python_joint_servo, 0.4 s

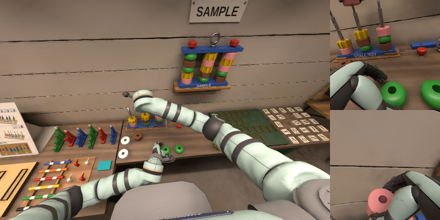R joints 59 10 -51 89 44 -110 148, 538 71 209, 32 45 -84, 82 -57 0, 44, tips 12 10 104, 18 66 105, 3 67 105. L joints 22 20 -70 112 8 -95 146, 338 -32 28, 24 -52 -82, -91 -42 0, 61, tips 13 -3 105, 17 -76 106, 4 -76 105. Torso joints 353. Base. Head -6 46. Camera 90 -7 633, 67 -7 -74, -10 -99 0
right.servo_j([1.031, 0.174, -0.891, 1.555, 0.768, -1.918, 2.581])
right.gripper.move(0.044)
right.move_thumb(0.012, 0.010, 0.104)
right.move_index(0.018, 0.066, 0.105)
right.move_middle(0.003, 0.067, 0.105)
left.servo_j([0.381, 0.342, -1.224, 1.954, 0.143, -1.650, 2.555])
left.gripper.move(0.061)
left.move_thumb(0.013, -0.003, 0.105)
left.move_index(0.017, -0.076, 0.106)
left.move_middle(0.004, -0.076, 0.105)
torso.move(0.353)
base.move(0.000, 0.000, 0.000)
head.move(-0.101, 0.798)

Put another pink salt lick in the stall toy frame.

right.servo_j([0.990, 0.180, -0.984, 1.490, 0.669, -1.775, 2.586])
right.gripper.move(0.029)
right.move_thumb(0.014, 0.033, 0.100)
right.move_index(0.017, 0.051, 0.103)
right.move_middle(0.004, 0.057, 0.103)
left.servo_j([0.386, 0.325, -1.235, 1.907, 0.122, -1.617, 2.561])
left.move_index(0.018, -0.077, 0.106)
left.move_middle(0.004, -0.077, 0.105)
